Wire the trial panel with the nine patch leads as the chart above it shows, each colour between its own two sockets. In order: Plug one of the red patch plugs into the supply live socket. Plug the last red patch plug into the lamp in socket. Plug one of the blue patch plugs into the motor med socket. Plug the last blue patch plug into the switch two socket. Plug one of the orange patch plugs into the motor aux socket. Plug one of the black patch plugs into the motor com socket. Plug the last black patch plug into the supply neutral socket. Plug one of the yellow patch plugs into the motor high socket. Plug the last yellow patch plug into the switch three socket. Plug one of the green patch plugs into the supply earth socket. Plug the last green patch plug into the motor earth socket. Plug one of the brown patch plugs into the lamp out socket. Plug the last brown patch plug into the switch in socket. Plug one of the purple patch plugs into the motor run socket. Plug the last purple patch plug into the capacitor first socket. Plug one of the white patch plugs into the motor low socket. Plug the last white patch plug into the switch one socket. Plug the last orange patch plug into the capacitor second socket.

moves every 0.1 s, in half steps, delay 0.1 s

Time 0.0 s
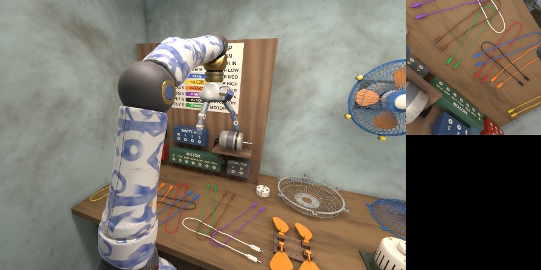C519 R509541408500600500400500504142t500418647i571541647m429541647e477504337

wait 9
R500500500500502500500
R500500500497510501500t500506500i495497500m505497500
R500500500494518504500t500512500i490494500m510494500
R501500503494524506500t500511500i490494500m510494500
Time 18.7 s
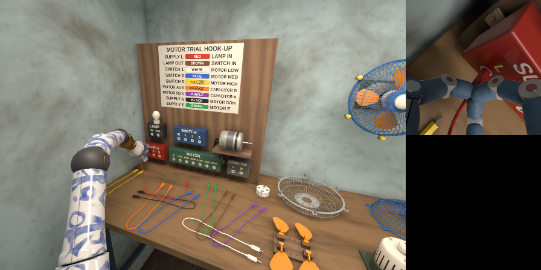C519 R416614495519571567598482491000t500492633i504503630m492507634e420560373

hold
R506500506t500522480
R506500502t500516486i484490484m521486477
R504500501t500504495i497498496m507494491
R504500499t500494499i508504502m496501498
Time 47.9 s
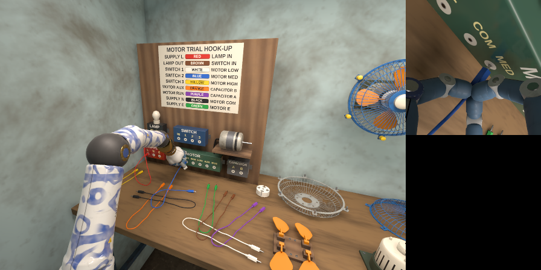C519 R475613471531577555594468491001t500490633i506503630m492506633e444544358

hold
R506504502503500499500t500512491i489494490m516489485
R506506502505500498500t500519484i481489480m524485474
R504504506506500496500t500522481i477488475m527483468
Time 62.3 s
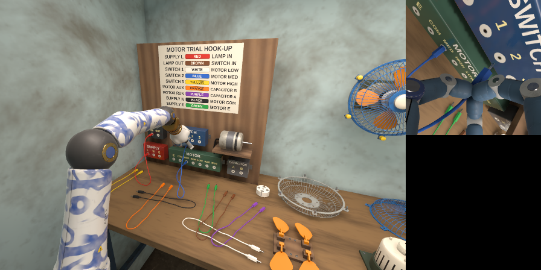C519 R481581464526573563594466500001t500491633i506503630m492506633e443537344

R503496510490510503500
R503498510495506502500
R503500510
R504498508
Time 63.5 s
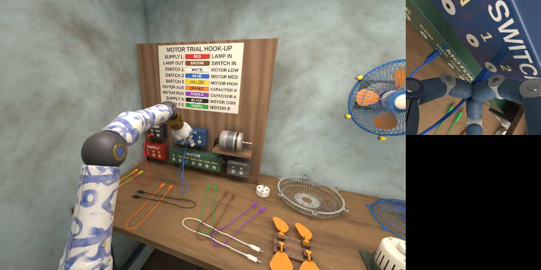C519 R483581468528577558595468497001t500491633i505503630m492506634e444542354

hold
Rt500509494i492495494m512492490
R501500503503500499500t500516488i484491486m520487481
R503502503505500498500t500522481i477487475m527483469
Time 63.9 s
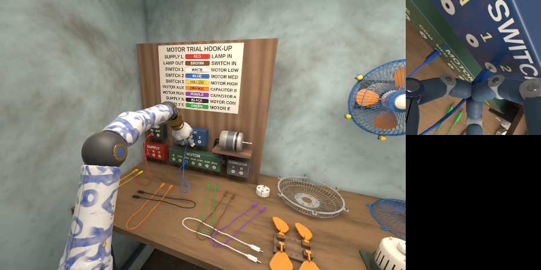C519 R483581469528577558595468497001t500491633i505503630m492506634e444542354

R503502503505500498500t500522480i477487475m527483468
R504500508505500498500
R505500510506500496500m528483467
R506500513506500496500
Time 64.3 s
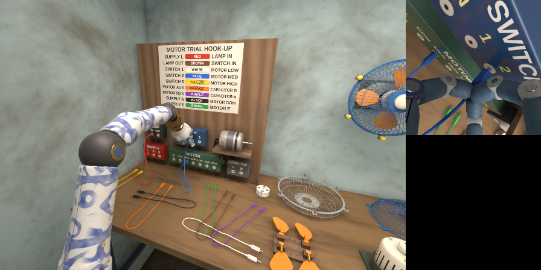C519 R483581469529574561594467496000t500491633i504503630m492506634e443541353

R507500515
R509500518t500523480
R510502520
R509502518
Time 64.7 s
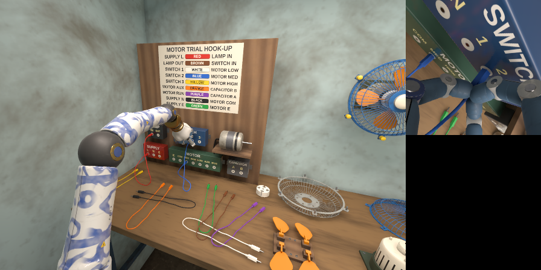C519 R484581470530573562594465495000t500491633i503503629m492506634e443541353

R507500515
hold
hold
hold
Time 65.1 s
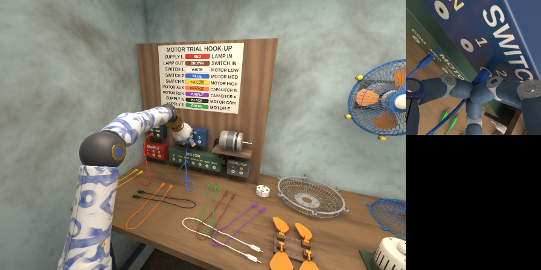C519 R484581470530573562594465496000t500491633i503503629m491506634e443542354

hold
hold
hold
hold
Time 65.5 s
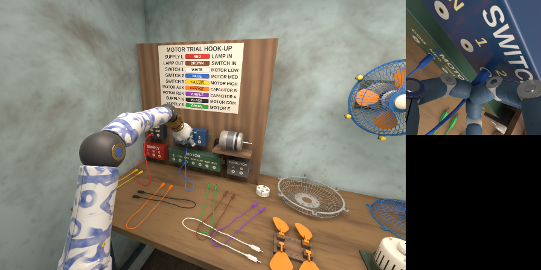C519 R484581470530573562594465496000t500491633i503503629m491506634e443542354

hold
hold
hold
hold
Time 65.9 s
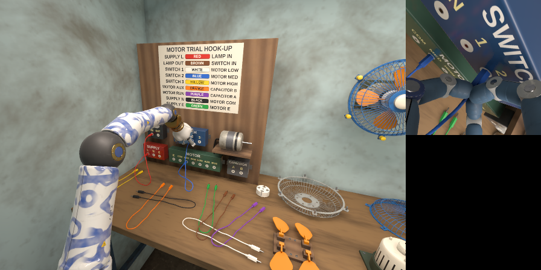C519 R484581470530573562594465496000t500491633i503502629m491506634e443542354

hold
hold
hold
R506502508t500520483i481488480m527484471
R503502503t500511490i492494491m516490484
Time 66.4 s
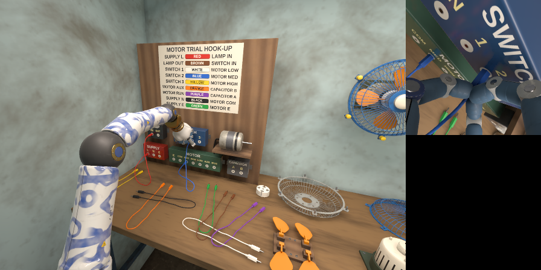C519 R484581470530573562594465496000t500491633i503502629m491506634e443542354

R502502501t500499498i505502501m501498496
R503500499t500494500i511505504m495502499
R501498498
R498494495t500495501i507504503m495502501
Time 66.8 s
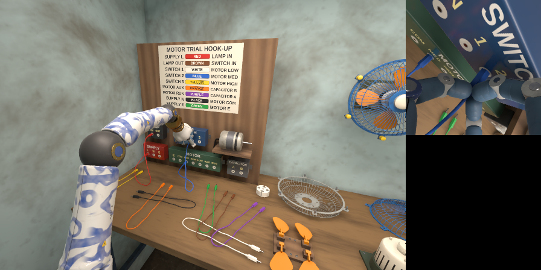C519 R484581470530572562594465495006t500488632i508505631m490506632e443541353

R491486482t500498500
R485478463500498500500m499500500
R476482447497496501500
R468498438495494502500t500498500i502502500m498501500
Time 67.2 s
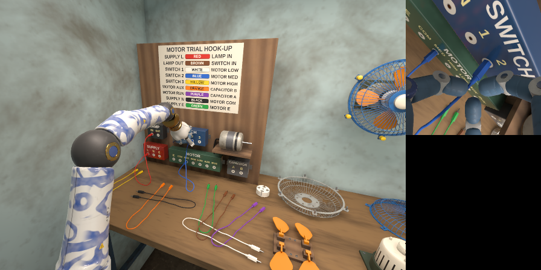C519 R482578465529572563594465496015t500484633i513507633m486508633e442539348

R459522433492492504500t500497500i503502500m497502500
R457542433492490506500t500497500
R457560435490488505500
R456568436489486502500
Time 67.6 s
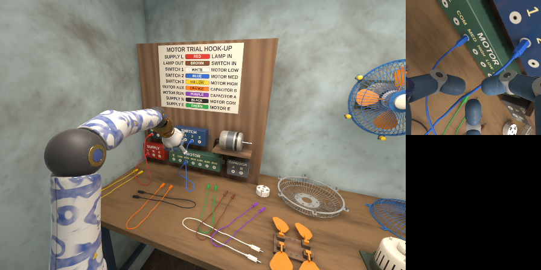C519 R474582452524575561594467503020t500482633i515509633m484509633e442534334

R456576443489486502500
R459580448490488505500
R464578456490488505500
R470576464490490503500
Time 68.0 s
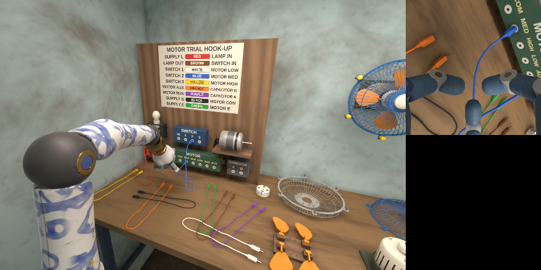C519 R465598440517580558594469514022t500481633i516509633m483509633e443532324

R478572478493492502500
R485564489495494502500
R492554499
R497542508498498499500
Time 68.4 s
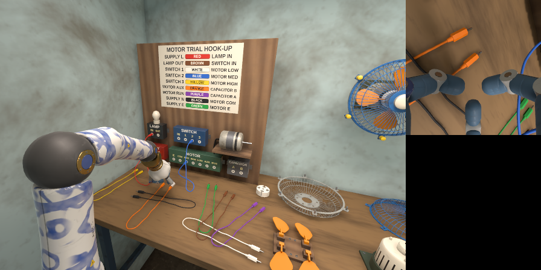C519 R460614434512582555594472521022t500481633i516509633m483509633e443532324

R500524506
hold
hold
hold
hold
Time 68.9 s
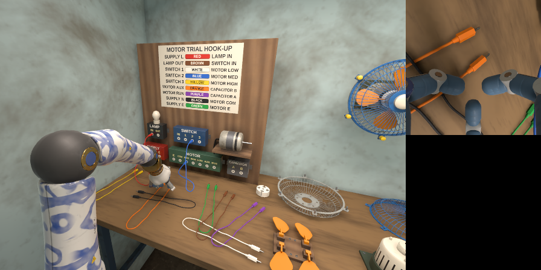C519 R459620435512583555593472522022t500481633i516509633m483509633e442532328

hold
R502508507497500501500
R505518516497502501500
R507528523
R506530525498502499500
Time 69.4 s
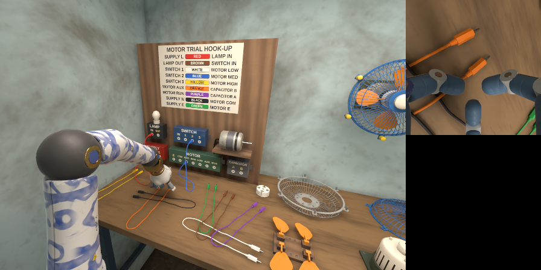C519 R460622437512584553594473522022t500481633i516509633m483509633e442533330

R505530523
R504530518499502502500
R502526511
R502522507500500500500
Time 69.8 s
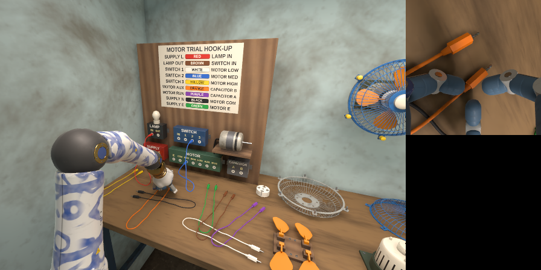C519 R461629442512584552594473521022t500481633i516509633m483509633e441535338

R501516503
R502510501
R500506500
hold
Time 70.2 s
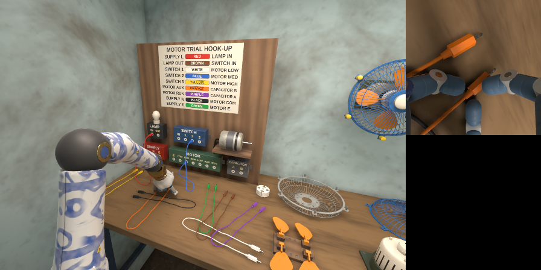C519 R461632442512584552594473521021t500482632i516509633m484510632e441536341

hold
Rt500503501i497498500m502498500
Rt500505501i495497500m504497501
Rm504497500
R502506501t500505500i495497500m504497500
Rt500504500i495497500m504497500
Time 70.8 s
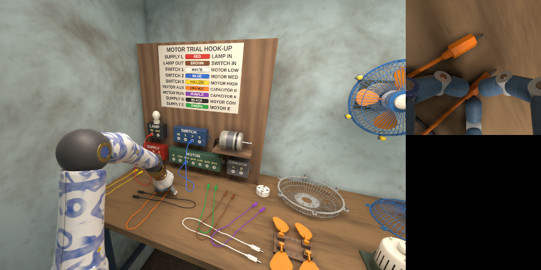C519 R461632442512584552594473521012t500486633i512507633m487508633e441536341

Rt500505500i499500500m504497500
Rt500500499i499500500m501500500
Rt500502498i496498498m503498497
Rt500503496i494497496m505497495
R500502500t500503498i494497497
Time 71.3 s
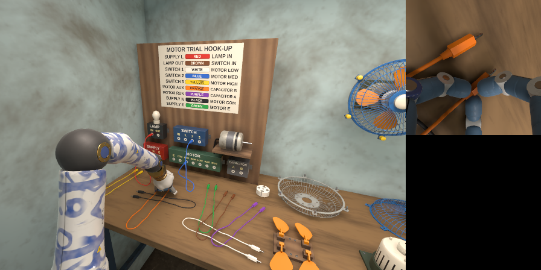C519 R461632443512584553594473521009t500488633i512506633m489506633e441536341

R501498498
R501492498t500504498
R500486500t500503497i499499500
R500480500t500502498i499499500m503498498
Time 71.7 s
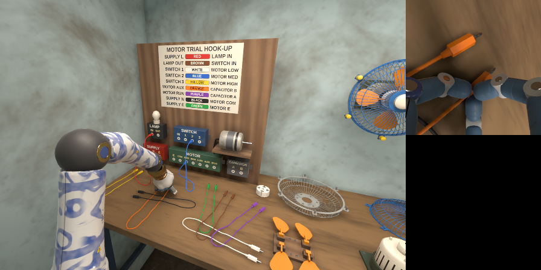C519 R461631442512584552594473521005t500489632i508504630m491506632e441536341

R500474500
R500464500t500502499
R500462500
R500474500
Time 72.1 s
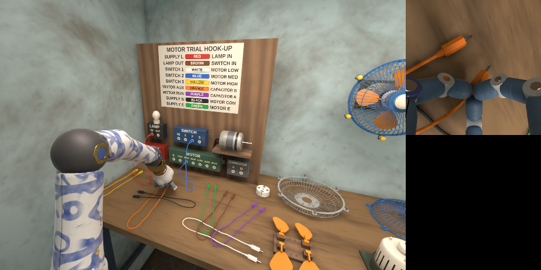C519 R461625442512584552594473521004t500489632i508504630m491506632e441535338

R500490500
hold
hold
R499478497504500499500t500503498i497499498m504496497
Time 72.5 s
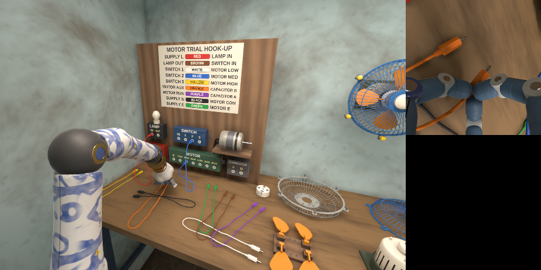C519 R461622442512584552594473521004t500489632i508504630m491506632e441534337

R498454493510498497500
R496434488514496496500t500504498i496499498m505496497
R496426488514496496500i498499500
R494414485515498494500t500502499i501500501m503498498
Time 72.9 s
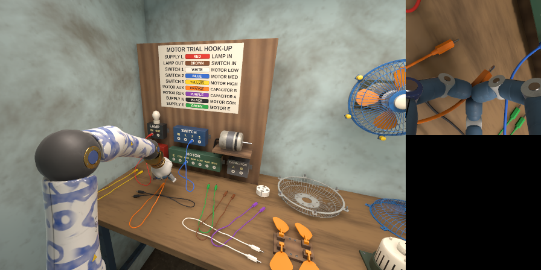C519 R460614441513581558593470521002t500490632i506503629m491506632e442533330

R493404483517498493500t500503498i500499500m504497497
R493396478519498494500t500504498i499499500m505496497
R493394478519498494500i498499499m505496496
R493396478517500493500m506496496
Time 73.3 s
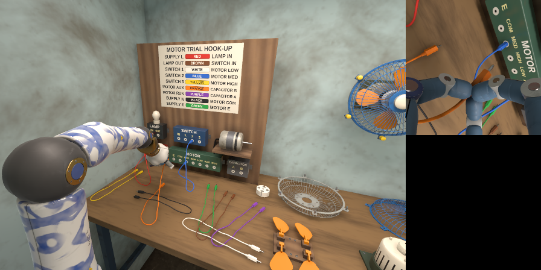C519 R459591437515571569591463518002t500490632i506503630m491506632e444531316

R490396480516500495500t500504497
R490394480516502495500t500505497i497498499e512504453
R491396478517502493500
R493396478517502493500
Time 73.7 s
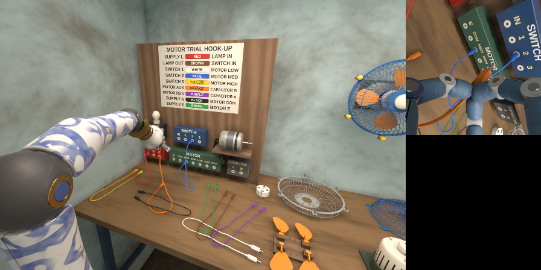C519 R457567433518561577590457512002t500490632i506503630m492506633e446532304

R492394480519502494500t500506497i496498498m507495495
R490396480518502496500t500506496i495497497m508494494
R490394480518504496500t500507496
R492396480519504494500
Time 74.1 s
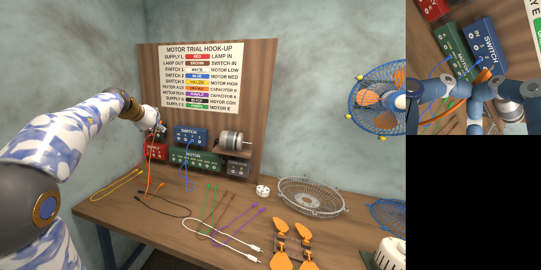C519 R455547429521551583588453506001t500491633i505503630m492506633e447533297

R491396482519504494500m509493493
R491394482518504496500t500507495
R493394485518506496500e501500504
R493394485521506494500
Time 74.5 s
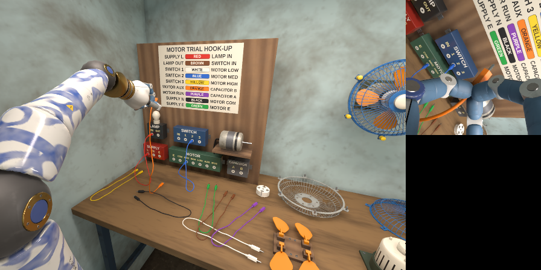C519 R454524425525539589586450497001t500491633i505503630m492506633e445533295

R494396487523506495500
R496398488520506496500
R497404490520506496500
R498414495520506496500
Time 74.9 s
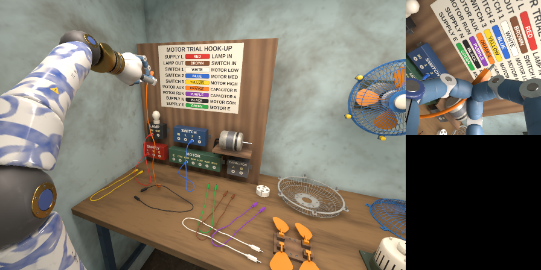C519 R452499422531523592584449485001t500491633i505503630m492506633e444533298

R497424497518506498500
R499438497515504499500
R498450499513504498500
R500470500509502499500
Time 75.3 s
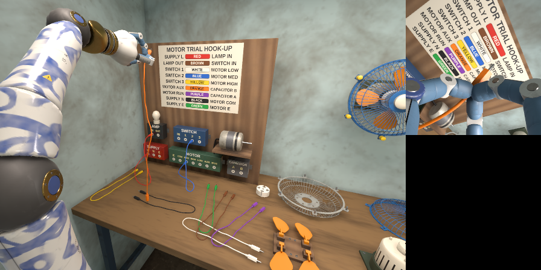C519 R452483421535512593583450475001t500491633i505503630m492506633e442532304

hold
hold
hold
hold
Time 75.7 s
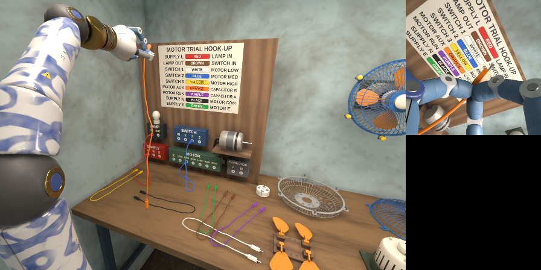C519 R452481421535509593583450474001t500491633i505503630m492506633e442532305

hold
hold
hold
hold
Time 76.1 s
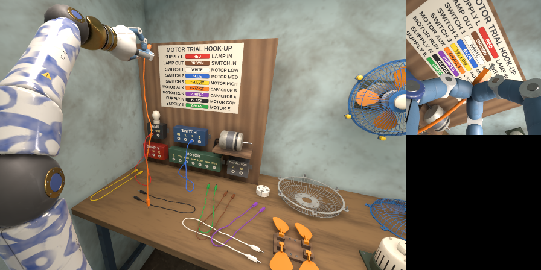C519 R452481421535509593583450474001t500491633i505503630m492506633e442532305

hold
hold
hold
hold
